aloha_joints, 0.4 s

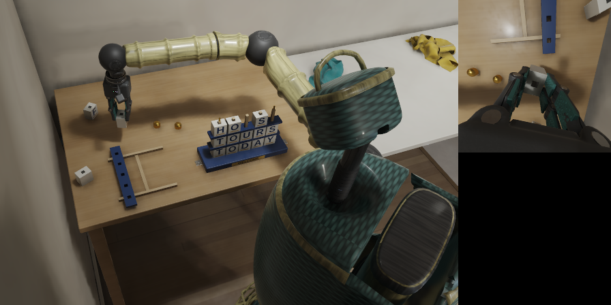R joints 98 29 87 84 -84 -91 -72, 847 -64 141, 2 1 -100, 79 61 2, 31. Torso joints 593. Base. Camera -58 623 1178, 36 -56 -75, -80 -60 6
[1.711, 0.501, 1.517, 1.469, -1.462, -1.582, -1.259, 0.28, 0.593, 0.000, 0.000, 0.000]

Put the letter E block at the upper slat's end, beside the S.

[1.762, 0.695, 1.536, 1.738, -1.416, -1.626, -0.921, 0.18, 0.593, 0.000, 0.000, 0.000]
